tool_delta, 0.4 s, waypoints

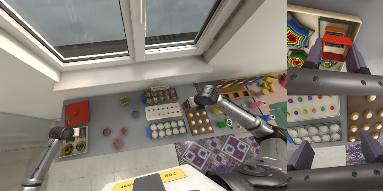R 301 604 169, 0 100 0, 98 0 20, 94. L -479 781 4, 0 100 -1, 99 1 16, 47. Head -12 69. Camera 840, 0 93 36, 100 0 0

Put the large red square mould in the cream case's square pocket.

R500500500500500500500 L503496503500500498497 E499500
